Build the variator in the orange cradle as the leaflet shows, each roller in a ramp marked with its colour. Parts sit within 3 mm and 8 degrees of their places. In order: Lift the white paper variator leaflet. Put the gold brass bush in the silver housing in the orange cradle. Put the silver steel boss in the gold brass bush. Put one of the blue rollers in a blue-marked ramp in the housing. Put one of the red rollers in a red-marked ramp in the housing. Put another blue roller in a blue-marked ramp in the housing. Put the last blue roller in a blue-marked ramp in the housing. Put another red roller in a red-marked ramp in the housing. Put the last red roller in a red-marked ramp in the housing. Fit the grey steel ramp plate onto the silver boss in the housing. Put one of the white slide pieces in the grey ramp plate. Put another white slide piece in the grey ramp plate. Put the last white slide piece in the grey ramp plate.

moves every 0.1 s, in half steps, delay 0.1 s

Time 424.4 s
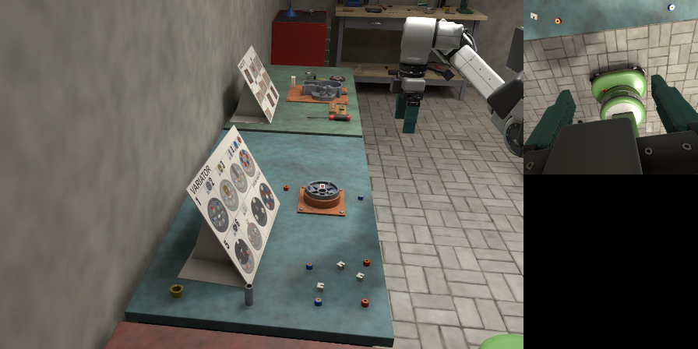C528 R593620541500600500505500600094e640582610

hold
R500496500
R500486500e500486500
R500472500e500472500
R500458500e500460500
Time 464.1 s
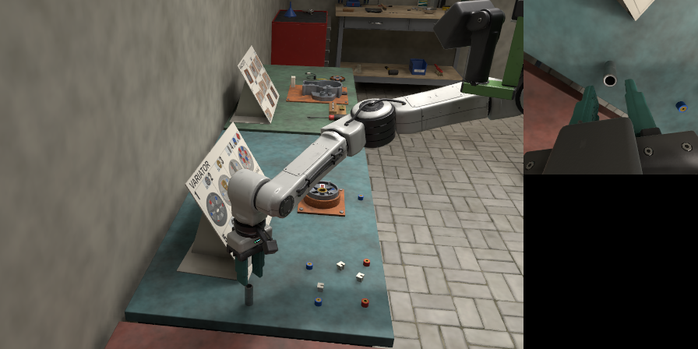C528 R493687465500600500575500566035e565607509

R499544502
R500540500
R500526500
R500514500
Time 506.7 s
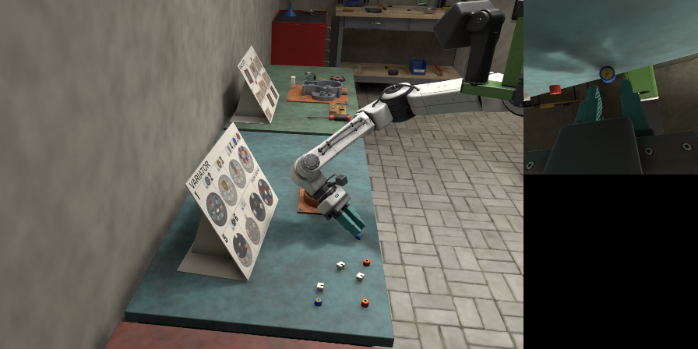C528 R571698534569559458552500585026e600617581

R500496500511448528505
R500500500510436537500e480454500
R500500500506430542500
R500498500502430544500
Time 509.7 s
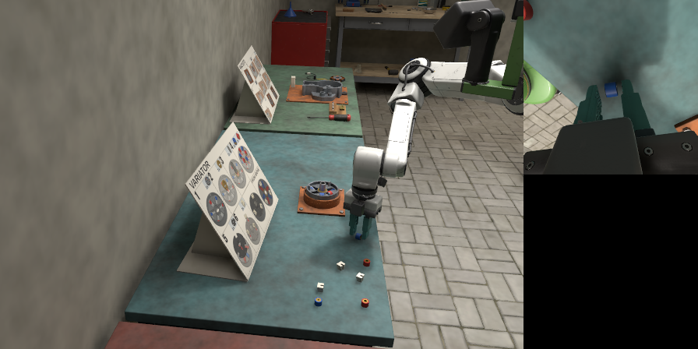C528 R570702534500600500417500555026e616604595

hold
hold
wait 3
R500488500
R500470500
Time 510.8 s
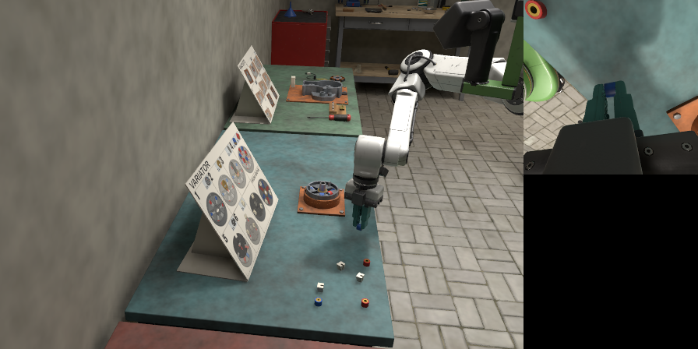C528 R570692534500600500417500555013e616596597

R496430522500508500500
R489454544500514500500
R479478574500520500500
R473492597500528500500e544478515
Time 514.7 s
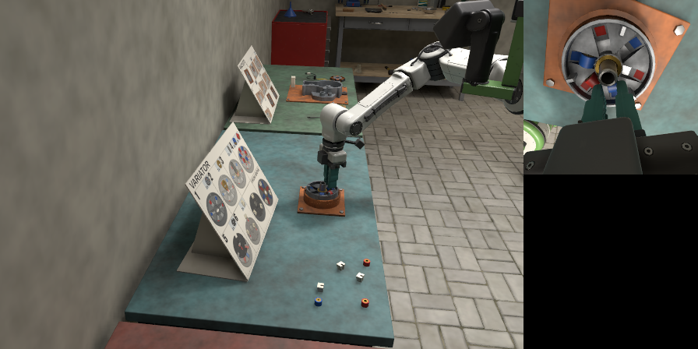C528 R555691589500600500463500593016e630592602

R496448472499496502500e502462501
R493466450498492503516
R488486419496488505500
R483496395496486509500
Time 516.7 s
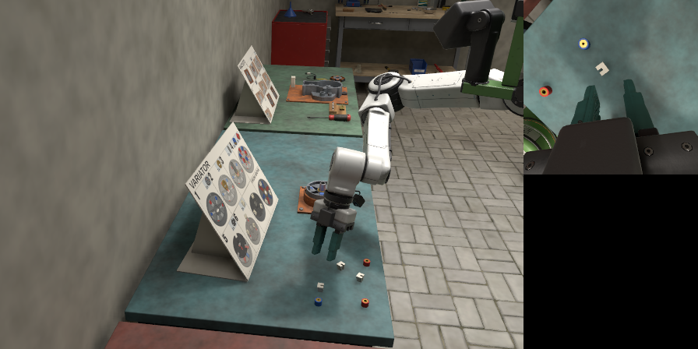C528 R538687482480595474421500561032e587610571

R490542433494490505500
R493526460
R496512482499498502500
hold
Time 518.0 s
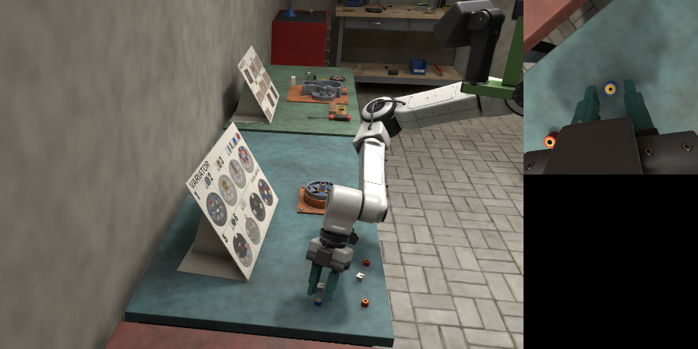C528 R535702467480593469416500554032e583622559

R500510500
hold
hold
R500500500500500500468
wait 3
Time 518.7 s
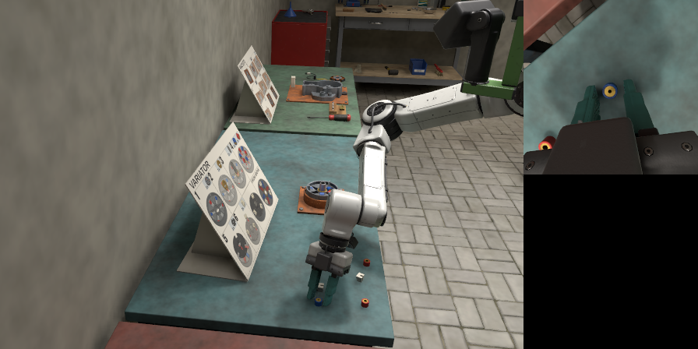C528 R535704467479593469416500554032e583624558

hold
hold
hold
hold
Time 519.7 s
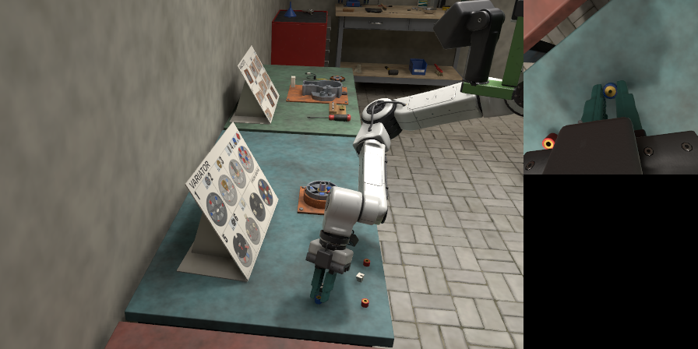C528 R535701467480593469416500554016e583622559

R507446568526500482500
R512468594536500475500
R512486614544500471500e476422495
R514496625550500467500e476432485
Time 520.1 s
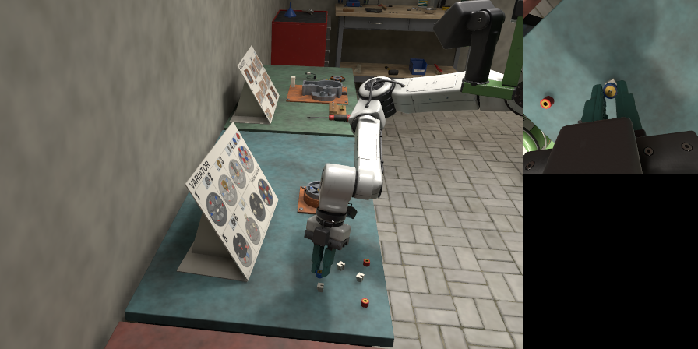C528 R536691480491598485416500554016e579607562

R514500628552500467500e478446479
R516500629552500467500e481460476
R516498629552500467500e482476471
R515498631552500467500e484488471
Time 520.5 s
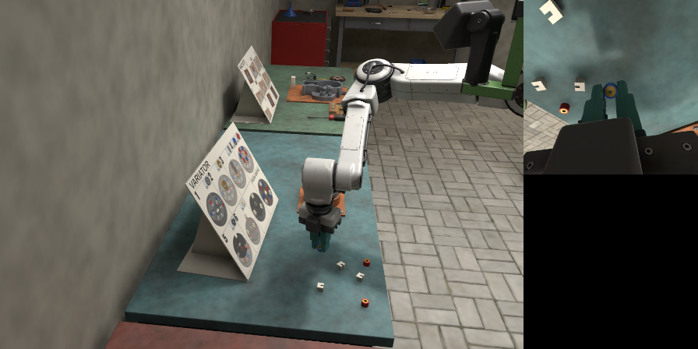C528 R539691506513597520416500554016e575595558

R515500631551500468500e482502467
R514506628550500467500e485514466
R513516620547500470500e488532466
R512528604542498474500e490548463
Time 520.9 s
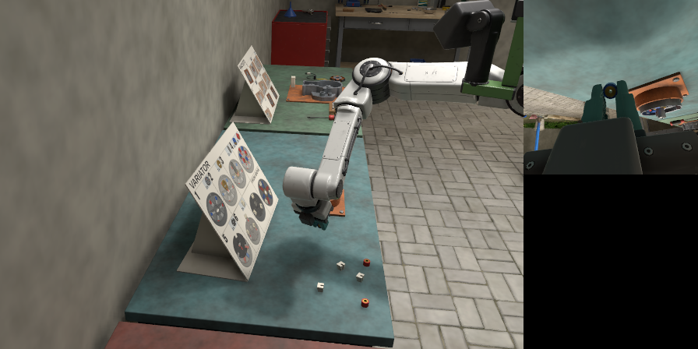C528 R542691533534578552416500555016e571595552

R508542576532498481500e495558464
R506550549520498487500e500560470
R505544524e500544477
R501528508504500498500e500526483
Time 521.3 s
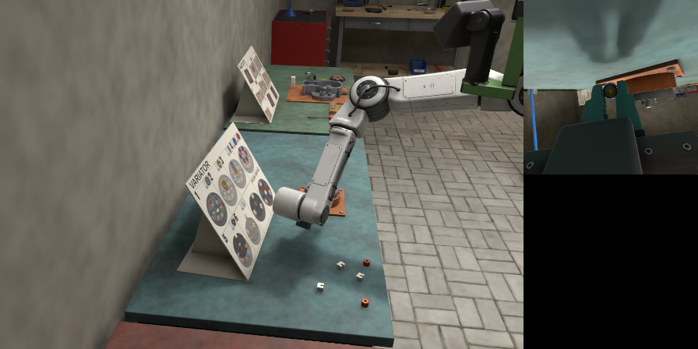C528 R544699549544559568416500554016e570606545

R500512500
hold
hold
hold
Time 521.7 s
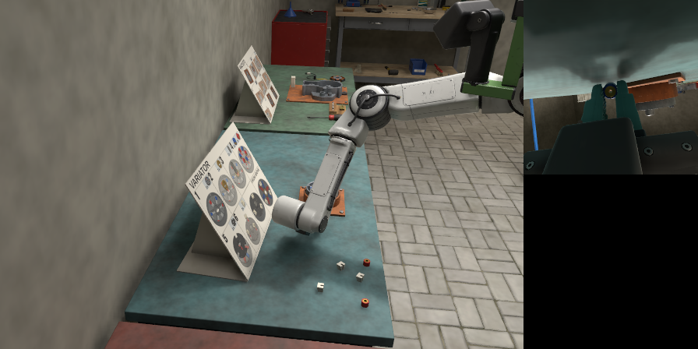C528 R544702550545557569416500554016e570609543

R500500500500500500510
hold
hold
hold
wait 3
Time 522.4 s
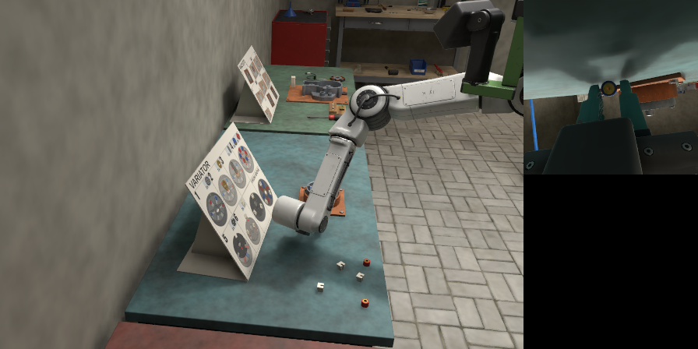C528 R544703550545557569416500554026e570609543

hold
R500496500
R500486500
R500476500
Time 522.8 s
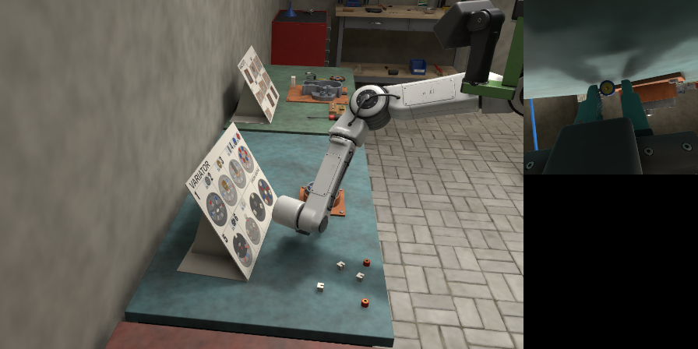C528 R544702550545557569416500554026e570609543

R500468500498506503500
R500470500492514507500
R500480500486530512500
R500492500480546517505
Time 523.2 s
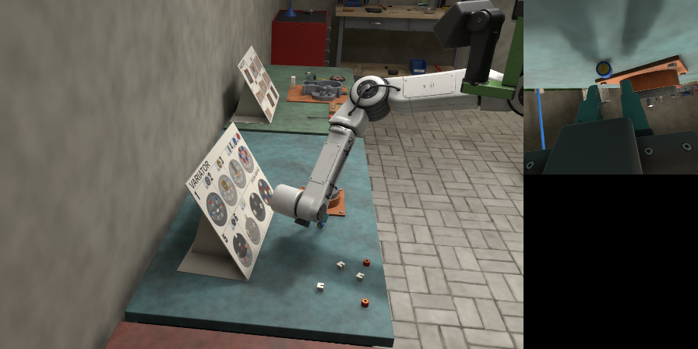C528 R544696550547561563420499560026e571604547

R500498500475560526500e528482563
R500500500475566534500
R500500500477570538500
R501500498482572541500e559476591
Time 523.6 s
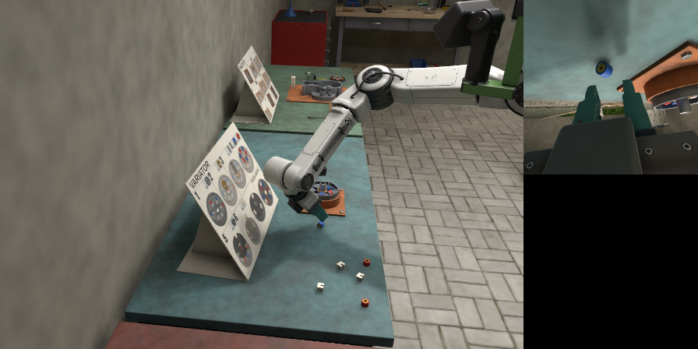C528 R544696550553580529453499588031e576601560

R500498500488572543500
R500498500493570542500
R500500500499570542500e574480575
R500500497503570542500
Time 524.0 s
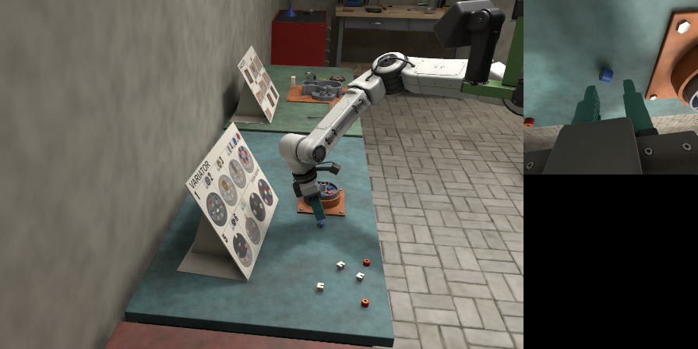C528 R544696550532595500503499600031e590596579

R501500498508566539500
R501500498512558534500
R500506497511542526500
R498508499506528515500e517506510
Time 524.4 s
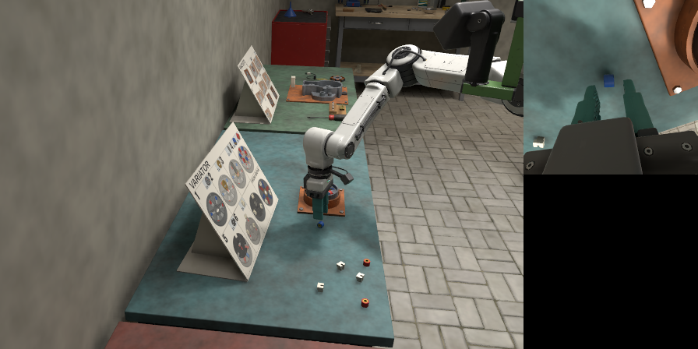C528 R544696550505600498546500589031e603593589

R500508500502514507500e503500502
Re500500500
hold
hold
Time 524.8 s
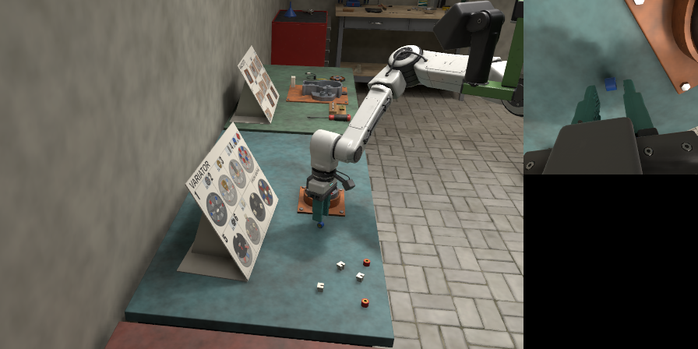C528 R544697550500600499554501584031e605594591

hold
hold
R504508498500502500496
R505518496
R505524496
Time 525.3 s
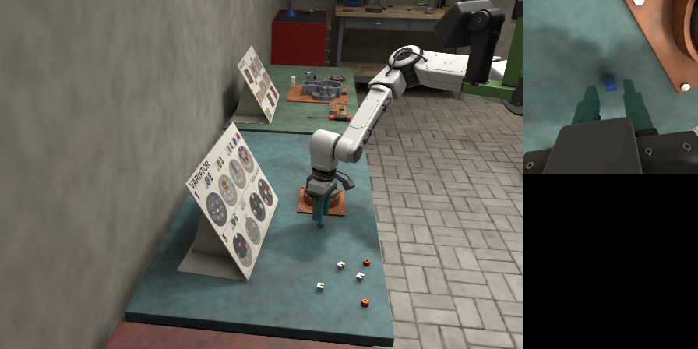C528 R544697550500600500554500584031e605594591

R501522498
R500514500
hold
hold
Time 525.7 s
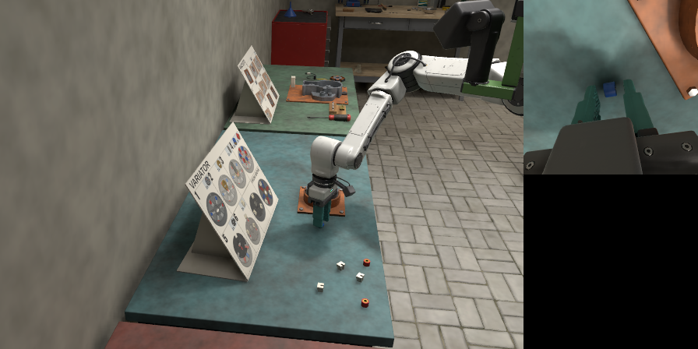C528 R544702549500600500555500584031e605598590

hold
hold
R500500500500500500473
hold
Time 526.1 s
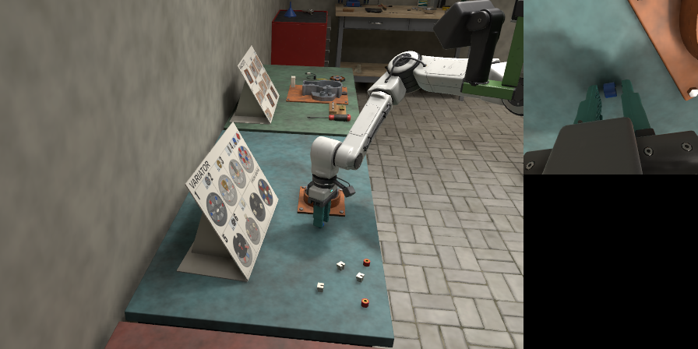C528 R544702549500600500555500584027e605598590

hold
hold
hold
hold
R501484498
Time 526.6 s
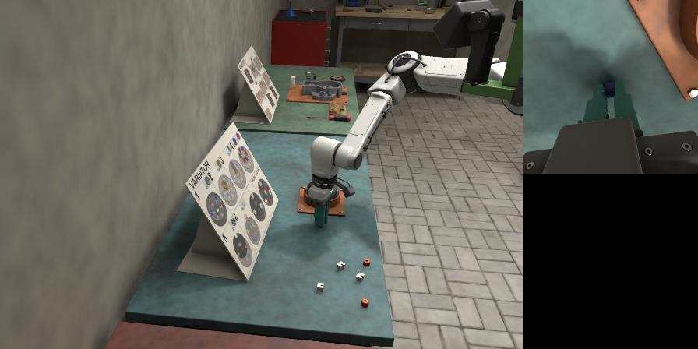C528 R544703549500600500555500584013e605598590

R501464498
R500436500e504450508
R499416502e504436508
R499406504
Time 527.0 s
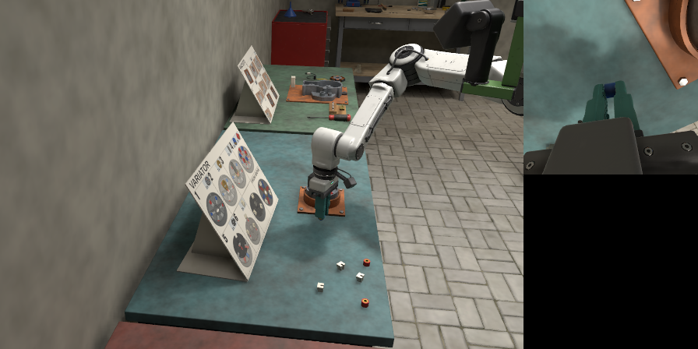C528 R544693549500600500555500584013e606593591

R502414514501500498500
R500438540501502498500
R500466567500504500500e531468516
R499486599500506500500e540480520
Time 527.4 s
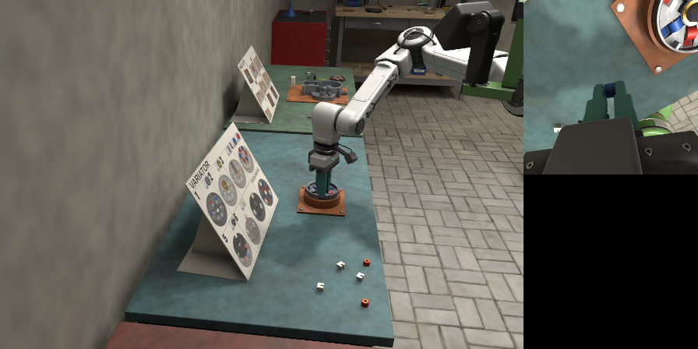C528 R544678555500600500556500583013e610581594

R497496620500508500500e540496520
R498504626500508500500e537504518
R499506619500506500500
R501518593502504501500
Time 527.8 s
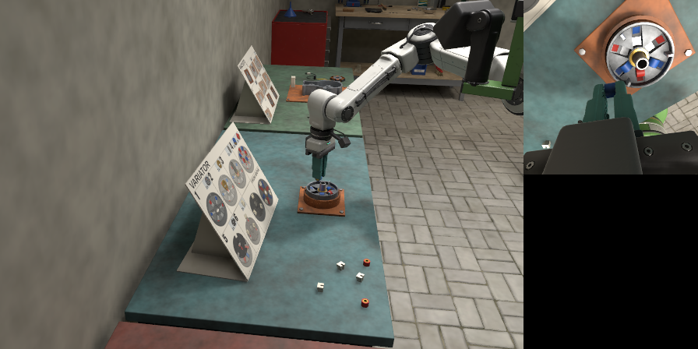C528 R544677579500600500560500580013e618579598

R499534564502504501500
R500550533
R499556512e486534495
R499544502
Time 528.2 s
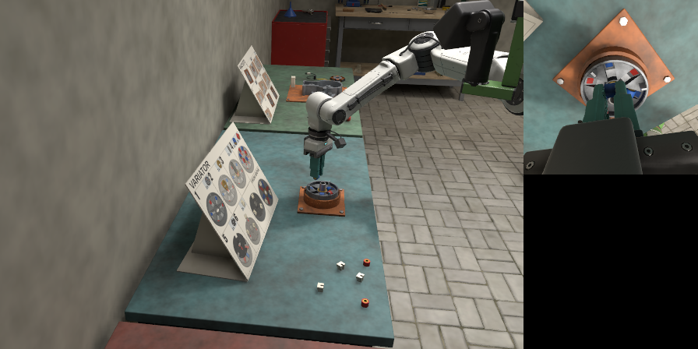C528 R544685591500600500562500579013e620585599

R500528500
R501514498
hold
hold
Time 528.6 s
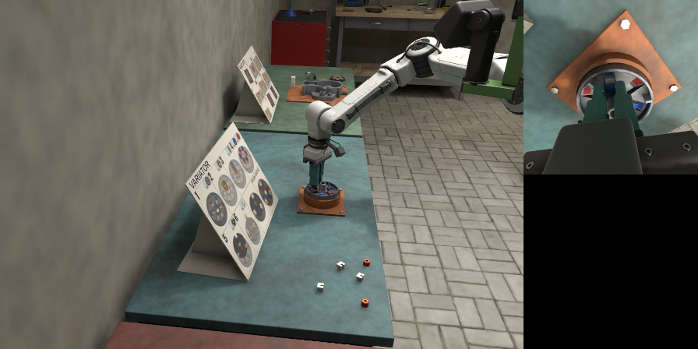C528 R544691591500600500561500579013e618589598

hold
R499502502500498500500
R499506502500496500500
R500508500
R500508500
R500508500
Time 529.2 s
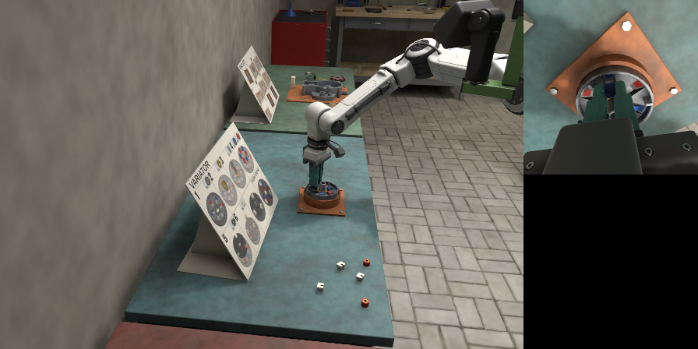C528 R543692591500600500560500580013e618590598

R500508500
R501508498
R500508500
R500504500
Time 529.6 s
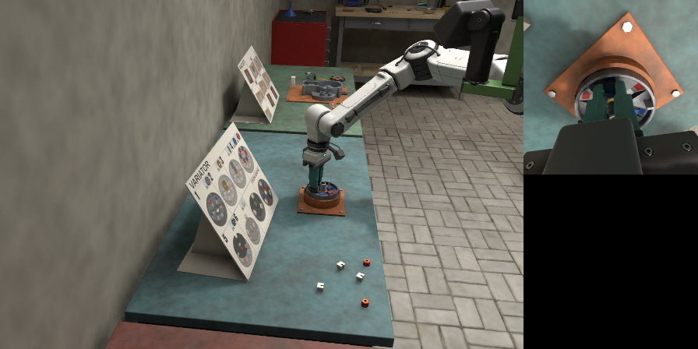C528 R543694591500600500560500580013e618592598

hold
hold
R500498500500500500510
R500500500500500500503
R500492500
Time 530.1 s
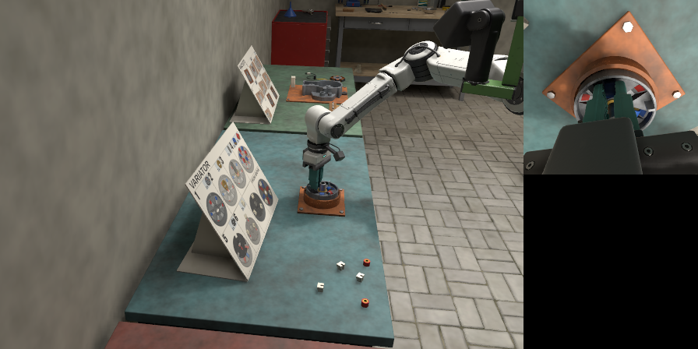C528 R543694591500600500560500580013e618592598

R500480500
R498458496
R499436494e508454506
R504436481e508450503
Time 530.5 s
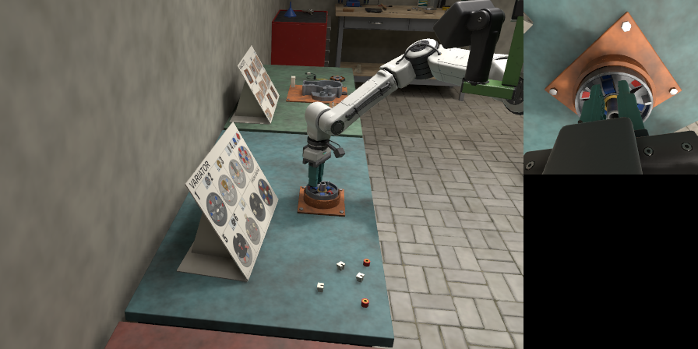C528 R543690591500600500560500580016e619590598

R507454458502500501500
R514478428504498505516
R516490402505500506500
R519498384505500506500e489490494
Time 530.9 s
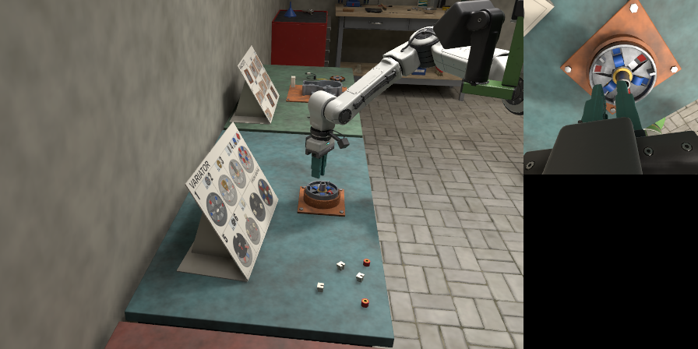C528 R544681585499600501560500580016e620581599

R518500376506500509500e476496489
R520500373506500509500
R520498373506500509500
R520502373507500508500
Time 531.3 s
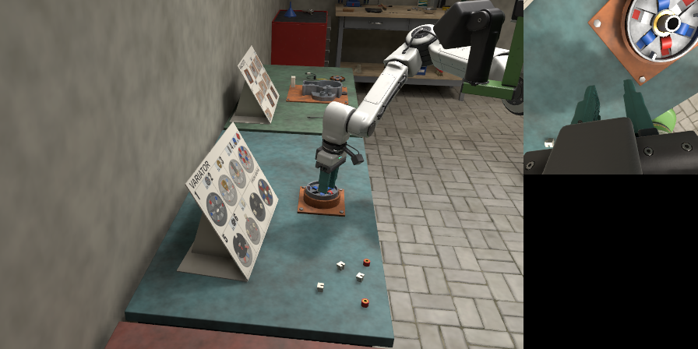C528 R549680558492599506560500580032e616581597

R520500373506500509500e440530470
R520500373506500509500
R522500374506500509500
R519498374507500508500e419538437
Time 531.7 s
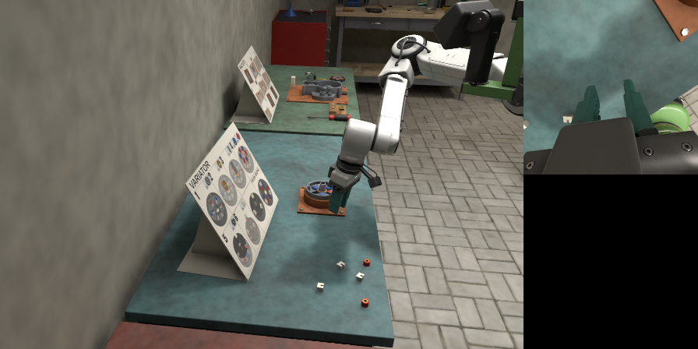C528 R553680531485598511560500580032e604588591

R519500374507500508500e411536419
R520504373506500509500e412538407
R520512373506500509500e418546399
R519524374506500509500e425556384
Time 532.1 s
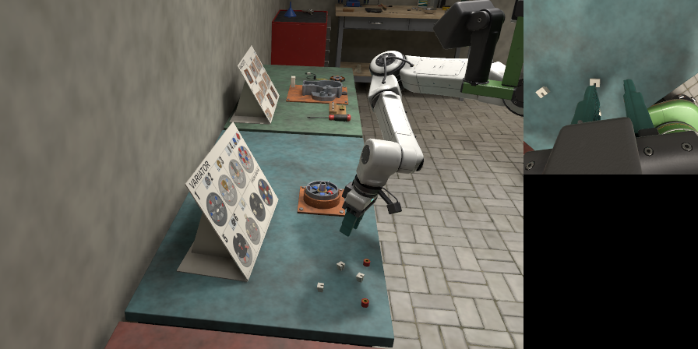C528 R557680504479597516560500580032e586596574

R519540374506500509500e434564371
R520554380507500508500e448566369
R519558392507500508500e465562374
R515550414505500506500e480548400
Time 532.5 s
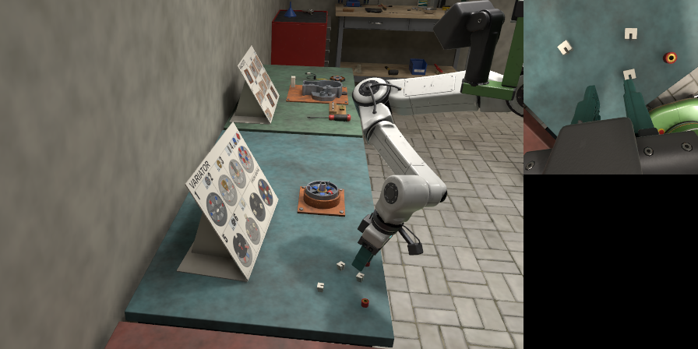C528 R561688478473594520560500580032e572609548

R510534443502500504500
R506518469
R501506488
hold
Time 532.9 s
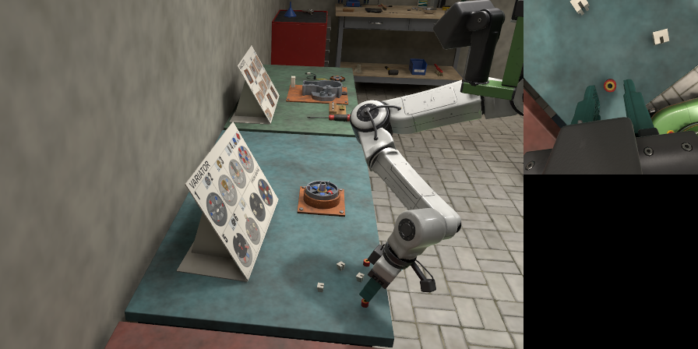C528 R563696465471593523560499580032e570617532

hold
hold
R498506503
R496514505
R498526503
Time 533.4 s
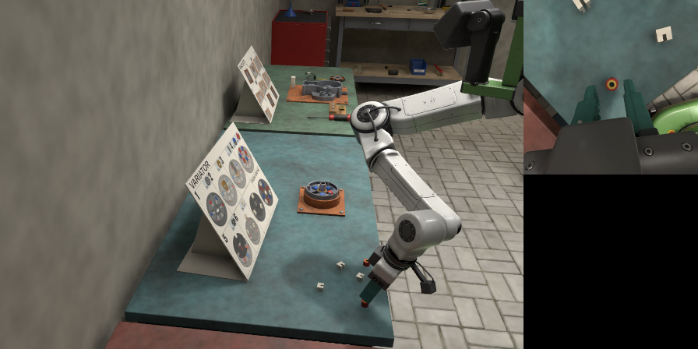C528 R563696464470593522560500580032e570617532

R499532502e512528501
R500528500e515536504
R500520500e514530505
R500510500e509518504
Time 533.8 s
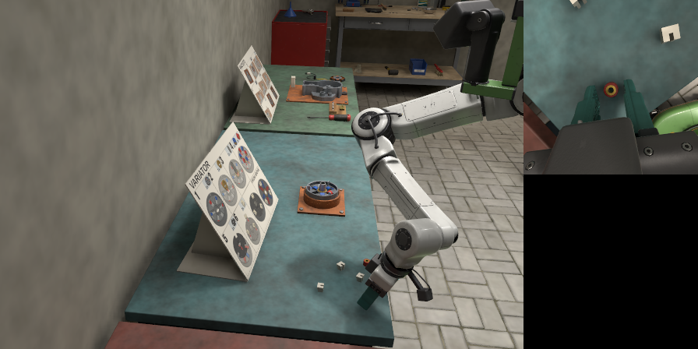C528 R563703465471593523560499580032e572622533

hold
R500500500
hold
R500500500499500502468
hold
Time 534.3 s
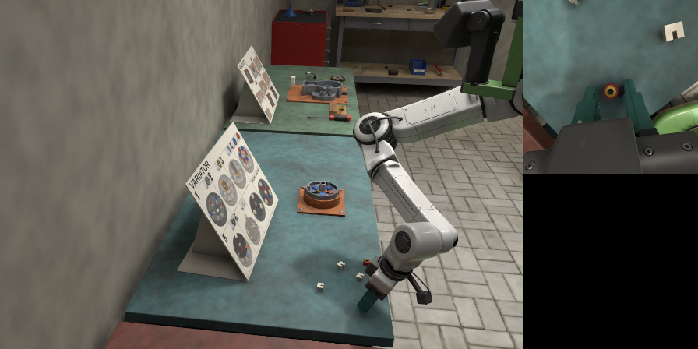C528 R563704465471593523560500580032e573624533

hold
hold
hold
hold
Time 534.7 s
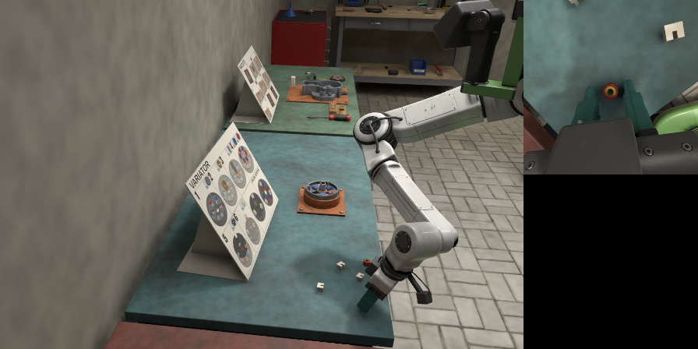C528 R563704465470593522560500580031e573625534

hold
hold
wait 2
R500486500
R500470503501498498500
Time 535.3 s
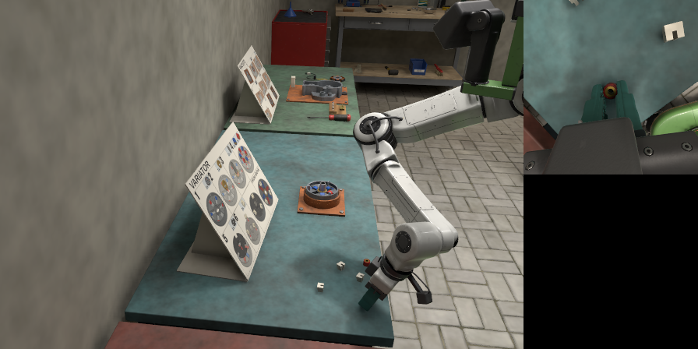C528 R563704465470593522560500580016e573625534

R502450517496498492500
R505438536488500483500e506460572
R507448568477500470500e530458620
R511470593470498457500e559464651
